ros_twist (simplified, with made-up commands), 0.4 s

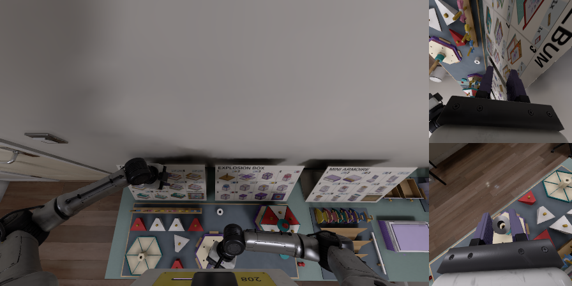R -19 4 254, -70 41 -58, 51 86 0, 32. L 319 217 280, -3 -30 -95, 100 -9 0, 28. Base. Head 0 69. Camera 216 0 995, 36 0 -93, 0 -100 0

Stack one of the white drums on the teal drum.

right_twist: {linear: {x: 0.000, y: 0.000, z: -0.038}, angular: {x: 0.00, y: 0.00, z: 0.00}}
right_gripper: {position: 0.000}
left_twist: {linear: {x: 0.000, y: 0.000, z: 0.000}, angular: {x: 0.00, y: 0.00, z: 0.00}}
left_gripper: {position: 0.028}
cmd_vel: {linear: {x: 0.000, y: 0.000}, angular: {z: 0.000}}
head: {pan: 0.00, tilt: 0.00}
